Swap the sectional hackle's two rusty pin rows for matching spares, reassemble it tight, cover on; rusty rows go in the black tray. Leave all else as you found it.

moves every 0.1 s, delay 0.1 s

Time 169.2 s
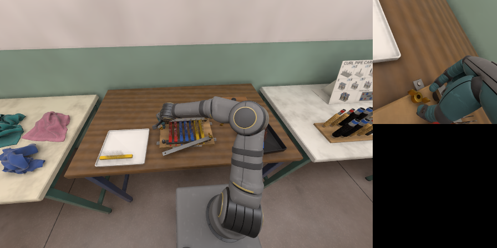C550 R463649366500600500446500584015t513520604i513559605m506537563e541571308 E496550

R497508501500483500500e514518513
R497509501500483501500
R498511500
R500512500500494501500
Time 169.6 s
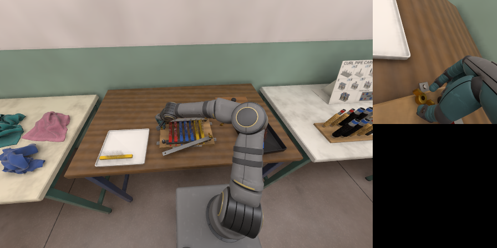C550 R462652366500600500431500572015t513520604i513559605m506537563e545577312 E496550

R500509500
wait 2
R501500500
hold
Rt500503500i500497500
Rt500505500i500495500
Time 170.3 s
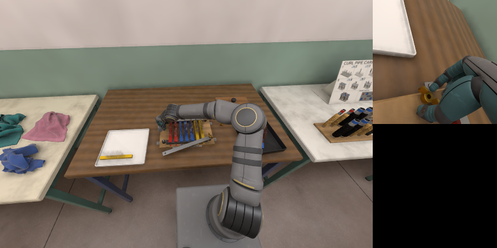C550 R462654366500600500430500571015t513520604i513558605m506537563e545578313 E496550

Ri500495500
Rt500505500i500495500
Rt500504500i500495500
Rt500504500i501494500
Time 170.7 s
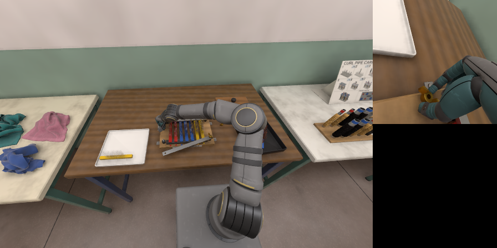C550 R461654366500600500430500571007t513525605i513553606m506537563e545578313 E496550

Rt500504500i501493500
Rt500501500i501496499
Rt500505498i501493497m500500499
Rt501509497i502489496m500500497
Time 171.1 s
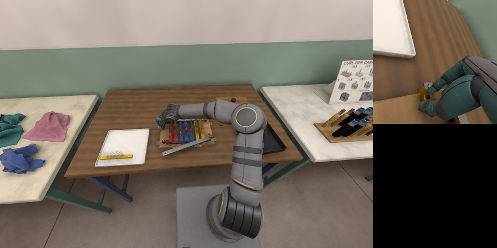C550 R461654366499600500430500571005t513526605i513551606m506537563e545578313 E496550

R501500500t501512496i502488496
R501495500m500500497
R501491500m500500497
R500491500t501507498i500493498
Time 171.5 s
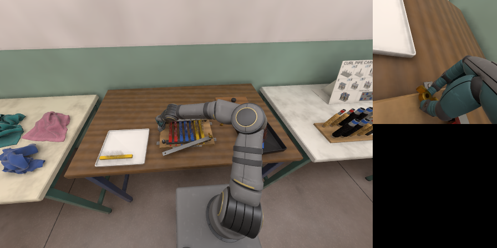C550 R462653366500600500430500571003t513528604i514549605m506537559e545577312 E496550

Rt501504499i500496499m500500497
hold
hold
hold
hold
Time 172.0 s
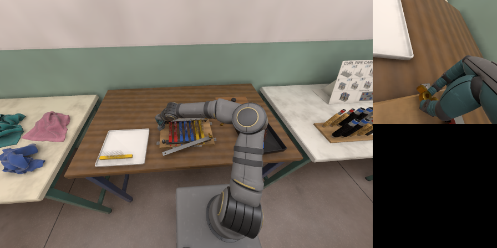C550 R461652366500600500430500571004t513527604i513550606m506537556e545577312 E496550

hold
Rt500504499
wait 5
R501489500
R501480501
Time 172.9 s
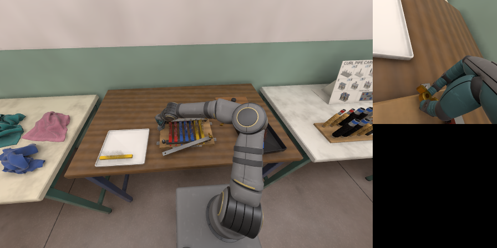C550 R461652366500600500430500571004t513527604i513550606m506537556e545577312 E496550

R502476504500503500500
R503481508500506500500
R504488513500512500500
R505494518500516500500
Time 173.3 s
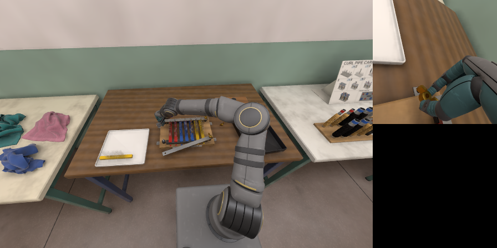C550 R462645368500600500433500574004t513527604i513550606m506537556e545575310 E496550

R505497521500519500500
R506499521501519500500e485500502
R505501518501517500500e487501502
R505503515501513500500
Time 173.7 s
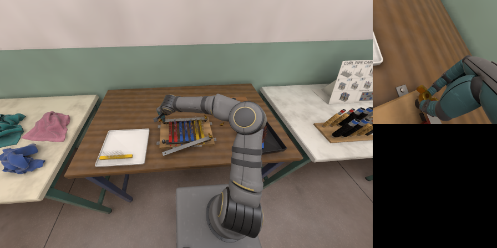C550 R464644374500600500450500587004t513527604i513550606m506537556e540574310 E496550

R503503509500508500500
hold
hold
hold
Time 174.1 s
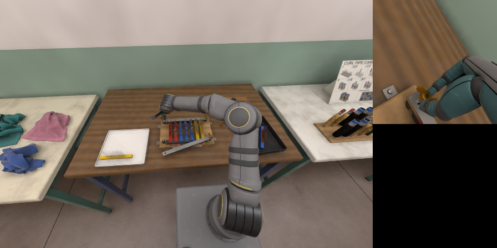C550 R464645377500600500459500591004t513527604i513550606m506537556e539574311 E496550

hold
R501500500501500501500
R502501500502500502500
R502502501502500503500
R503502501
R502502501501500502500
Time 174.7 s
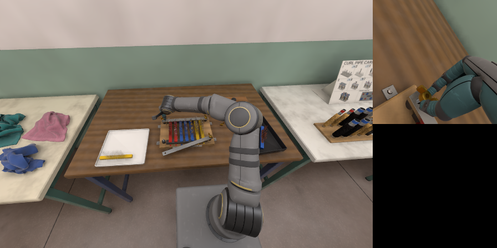C550 R465645378498600502459497591004t513527604i513550606m506537556e539574310 E496550

hold
R501502500
R501502500
R500503500
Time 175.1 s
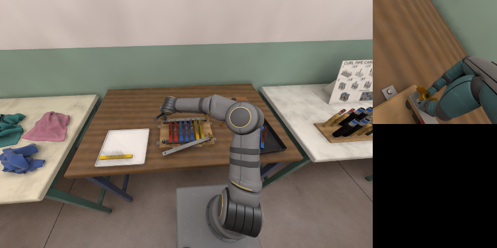C550 R465646378496600503459496591004t513527604i513550606m506537556e539573310 E496550

R500502500
R501502500
R501502500
R501502500
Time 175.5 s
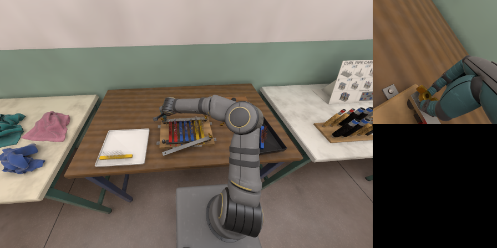C550 R465647378496600502459496591004t513527604i513550606m506537556e539574310 E496550

hold
hold
R500500500t500503499i500497499
R499499500500500499500t500501500i500499500
R498499501499500499500t500499500i500501500
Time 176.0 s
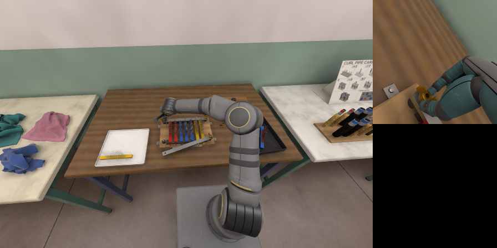C550 R465648378497600503459496591004t513527604i513550606m506537556e539574310 E496550

R497499501499500498500t500499500i500501500
R497499501t500498500i500502500
R496498501499500499500t501498500i500503500
R496498501499500499500t501495500i499508500m500500501
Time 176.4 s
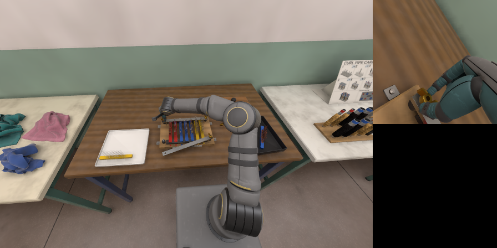C550 R464647378498600501459498591009t511523605i513552606m506537556e538575311 E496550

R496498501498500498500t502489500i500512500m500500502
Rt502488499m500501503
Rt500494500m500501503
Rt499500500m500499504
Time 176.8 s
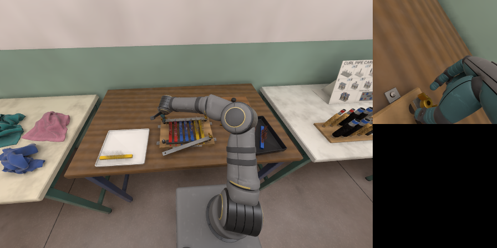C550 R463647378500600500459500591026t513512604i513563606m506538559e537576312 E496550

Rt499503500
hold
R499499500t500501500m500500501
R493499501
R486500503
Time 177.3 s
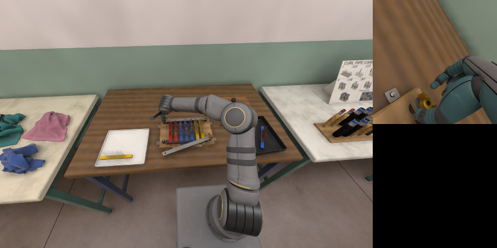C550 R462647378500600500459500591023t513515604i513564606m506536562e536576312 E496550

R483500509
R485500514
R492499519
R500500521
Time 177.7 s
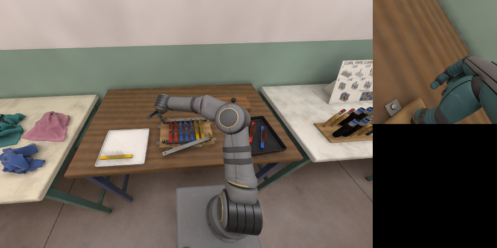C550 R457647381500600499459501591026t512512605i513564606m506537562e531580315 E496550

R509500520t501504500
R516500516t500505500
R521500509t499506500
R524500501e519495497
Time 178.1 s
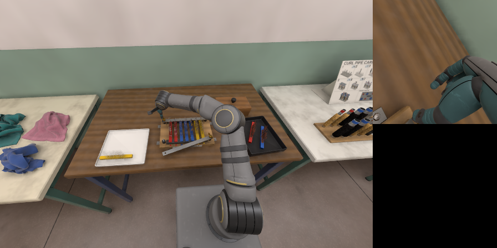C550 R460647387500600500459501591024t515514605i513564606m506537562e533582316 E496550

R522500492t496503499
R518500484
R509500479t495498500
R501500478t497496500
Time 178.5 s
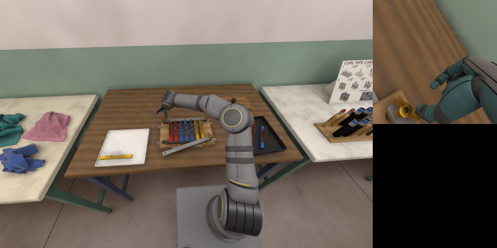C550 R466647385500600500459500591017t513521604i513564606m506537562e538578313 E496550

R491500480t498494500
R484499485t500494500
R479499493t502494501
R478499501t503496501
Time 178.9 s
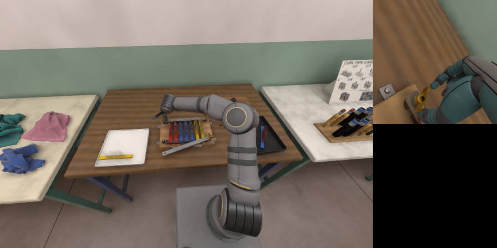C550 R463647378500600500459500591022t508516604i513564606m506537562e536576312 E496550

R481500510t504497501
R486500516t506500500
R494500521
R502500522t505505500
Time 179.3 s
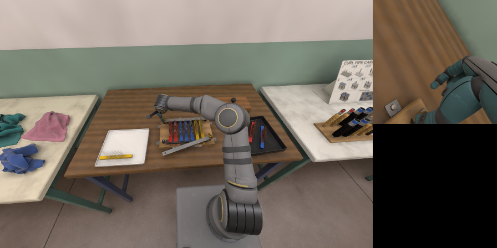C550 R457647382500600499459501591029t511509605i513564606m506537562e531580315 E496550

R512500519t503507500
R518499515t501508500e512505503
R522499506t499508500
R524499499t497507500
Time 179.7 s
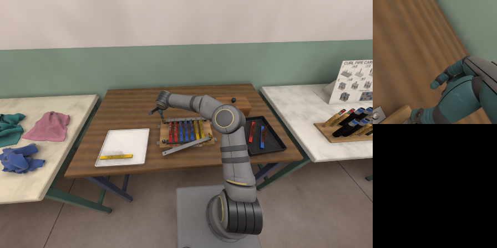C550 R460647387500600500459500591024t518513605i513564606m506537562e534582316 E496550

R521500489t495504499
R516500483t493501499
R506501479t493497500
R498501478t495494501
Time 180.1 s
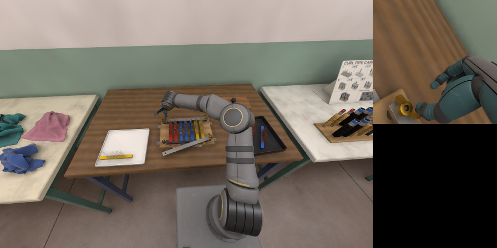C550 R466647384500600500459500591015t514522603i513564606m506537562e538578313 E496550

R489500482t497493501
R483500487t499492501
R479499496t501493500
R478500503t503495500
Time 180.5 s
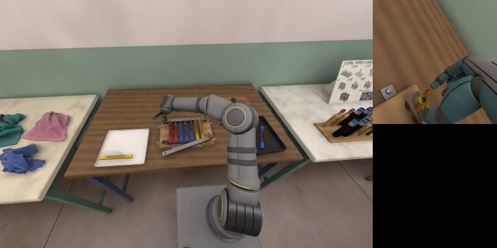C550 R462648378500600500459500591022t508516604i513564606m506537562e535576312 E496550

R482499512t505497500
R488500518t506500500e490518511
R497499522t506503500
R505500522t505506500
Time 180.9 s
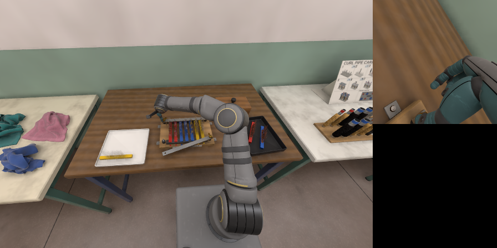C550 R457647382500600499459501591030t511508604i513564606m506537562e531581316 E496550

R514499518t503507500
R520499512t500509500
R523499503t498508500
R523500495t496506500
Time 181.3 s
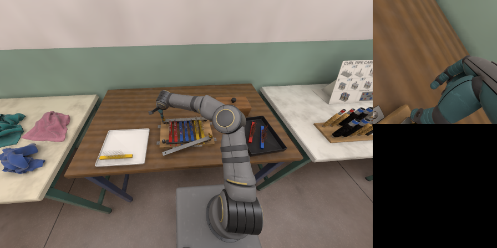C550 R461647388500600500459500591024t518514604i513564606m506537562e534582316 E496550

R519501487t494503500
R513501481t493500500
R504500478t494497500
R495500479t496495500
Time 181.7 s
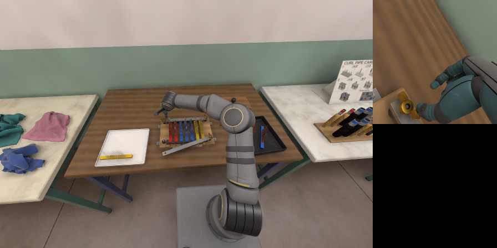C550 R466647383500600500459500591016t513522604i513564606m506537562e538577313 E496550

R487500483t498493500
R481500490t500493501e491502502
R479500498t502494501
R479500507t504495501
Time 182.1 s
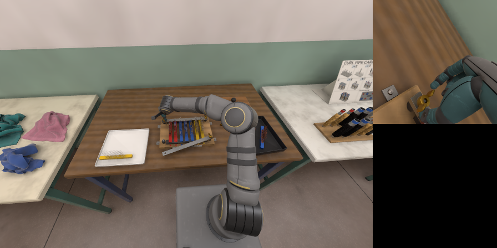C550 R462648378500600500459500591022t508515604i513564606m506537562e535577313 E496550

R484500514t505498500
R490499520t506501500
R500499522t506504500
R508499521t504506500
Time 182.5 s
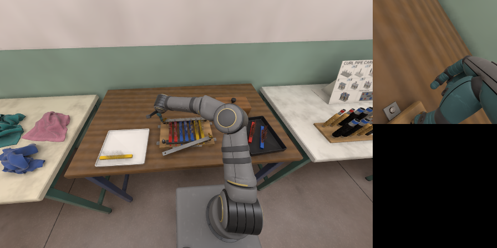C550 R457648383500600499459501591030t512508605i513564606m506537562e531582316 E496550

R516500516t502508500
R521500510t500509500
R524500501t498508499
R523500493t495506499
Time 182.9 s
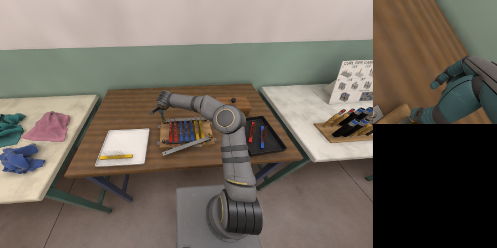C550 R461648388500600500459500591023t518515605i513564606m506537562e534582316 E496550

R517500485t494502499
R510500480t493498500e513487490
R501500478500499500500t495496501
R493500479t496494501
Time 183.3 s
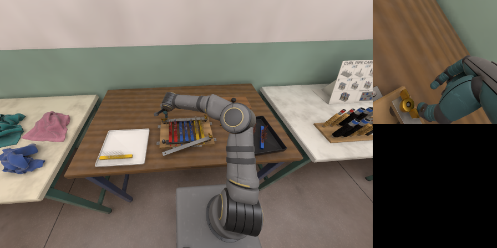C550 R466648383500600500459500591016t512522603i513564606m506537562e538577313 E496550

R485500485t499493501
R480500493t501493501
R480500501t503494500
R483500508t504496500
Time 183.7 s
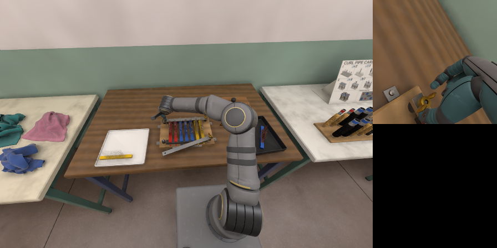C550 R461648378500600500458500591023t508515604i513564606m506537562e535577313 E496550

R488500511t505499500
R493499513t506502500
R498499513t505504500
R501499512t505507500
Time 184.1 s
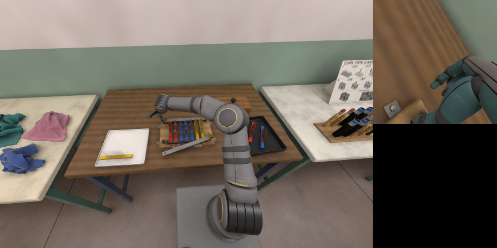C550 R457648382500600500458501591030t511508604i513564606m506537562e532580315 E496550

R503500511t504509500
R504500510t502512500
Rt500514500
Rt499516499
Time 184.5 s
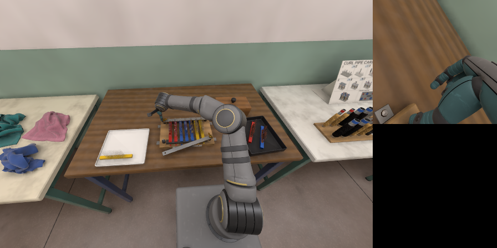C550 R458648385500600500458500591032t516505605i513564606m506537562e532582316 E496550

Rt498518499
Rt497519498
Rt496520498
Rt496520497
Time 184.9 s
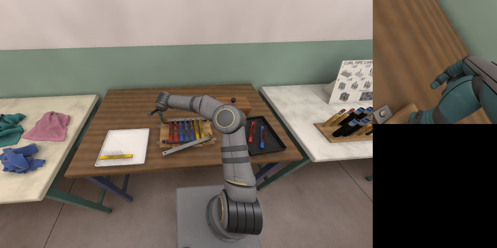C550 R458648385500600499458501591029t517508605i513564606m506537562e532582316 E496550

Rt495520497
Rt495520497
R503499505t494520497
Rt494520496
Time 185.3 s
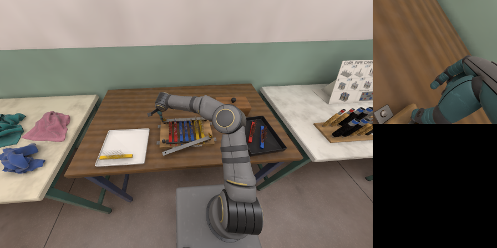C550 R458648385500600499458501591025t516513605i513564606m506537562e532582316 E496550

Rt493519496
hold
hold
Rt493517496
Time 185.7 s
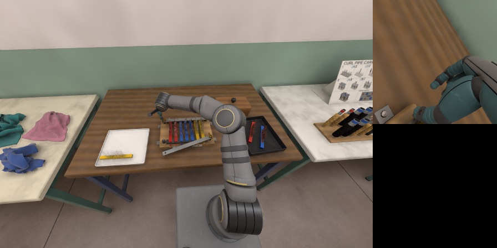C550 R458648385500600499458501591022t515516605i513564606m506537562e532582316 E496550

Rt492516496
hold
hold
Rt491507497
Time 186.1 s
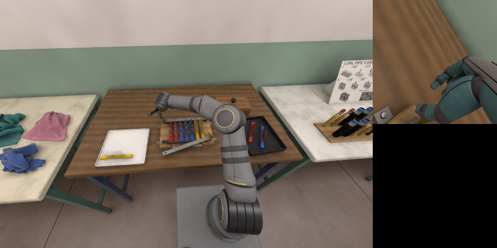C550 R458648385500600500458500591010t512528602i513564606m506537562e532582316 E496550

Rt499494501
Rt504486503
Rt505486503
Rt505489502
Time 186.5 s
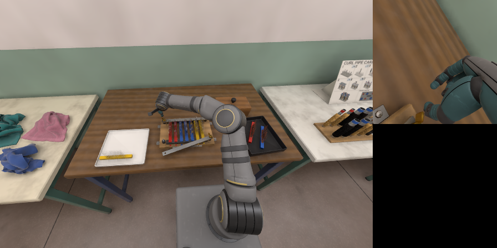C550 R459648386500600500458500591013t509525603i513564606m506537562e532582316 E496550

Rt504489502
Rt505489502
Rt505488502
Rt506488501
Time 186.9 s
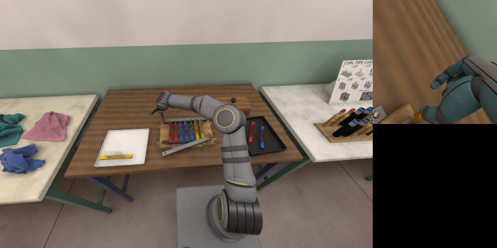C550 R459648386500600500458500591018t510520604i513564606m506537562e532582316 E496550

Rt506488501
hold
Rt506488500
Rt506487500
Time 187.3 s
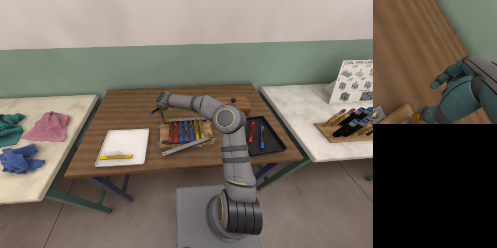C550 R459648386500600500458500591020t511518604i513564606m506537562e532582316 E496550

hold
Rt506486500
hold
hold
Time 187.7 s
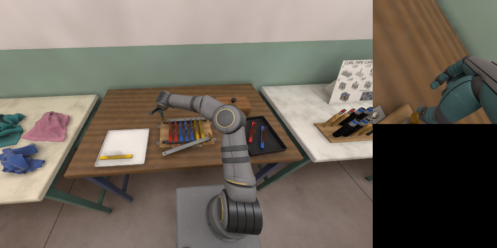C550 R459648386500600500458500591021t513517604i513564606m506537562e532582316 E496550

Rt505486500
hold
hold
Rt502489500
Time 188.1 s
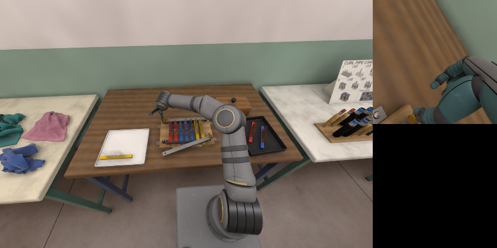C550 R459648386500600500458500591025t516513604i513564606m506537562e532582316 E496550

Rt500491500
hold
Rt499494500
Rt498495500
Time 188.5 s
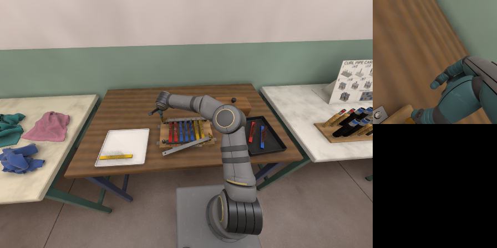C550 R458648386500600500458500591027t516510605i513564606m506537562e532582316 E496550

Rt497496500
R500494495t497503500i500497500
R498484488t497505500
R501477474t498505500e509478486
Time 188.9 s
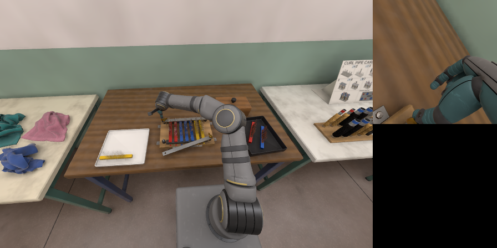C550 R458646384500600500458500591022t513514605i513562606m506537562e532581315 E496550

R507480456500501500500i500496499e516467476
R515489441500502500500i499500500e520459466
R520495432500502500500e519456458
R522498430500502500500t500501500i500502500e515457451
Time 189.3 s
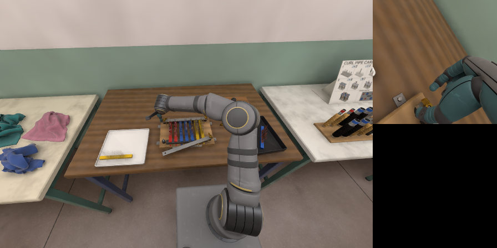C550 R461641367500600501460499591019t513517605i513560606m506537562e538568305 E496550

R522499429499502500500e509460445
R521500433499502500500e502464441
R519500439e497470440
R517501445499502500500e497477444
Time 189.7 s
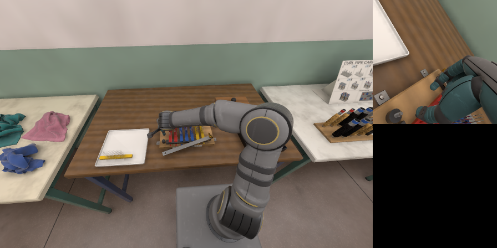C550 R468640344499600501462499592019t513517605i513561605m506537562e539555285 E496550

R516505449499502499500e507488460
R515508452e519496479
R512513465e512499489
R507518480
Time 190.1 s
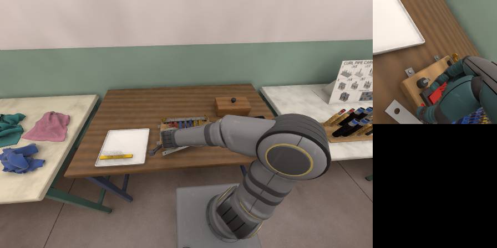C550 R473643328500600501463499593019t513518605i513561605m506537562e543552274 E496550

R503518492
hold
hold
hold
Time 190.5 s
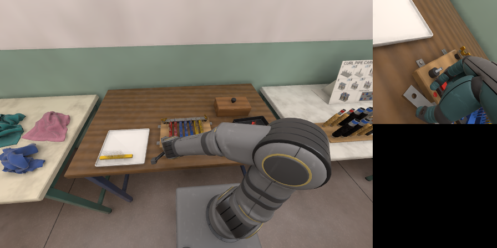C550 R474648326500600500463500593019t513518605i513561605m506537562e538551271 E496550

hold
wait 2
R501507501
R501513501
R500517500
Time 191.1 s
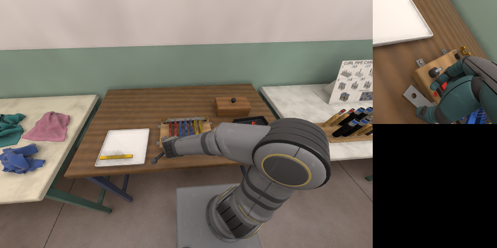C550 R474649326500600500463500593019t513518605i513561605m506537562e534550269 E496550

R500515500
hold
R501504501
hold
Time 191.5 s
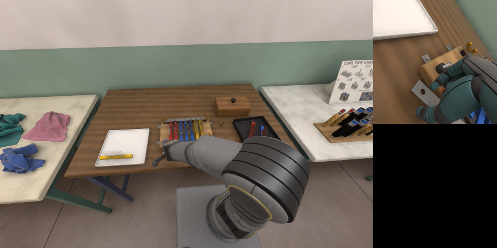C550 R474653326500600500463500593019t513518605i513561605m506537562e523551261 E496550

R501500501
hold
Rt500503500i500497500
Rt500506500i500495500
hold
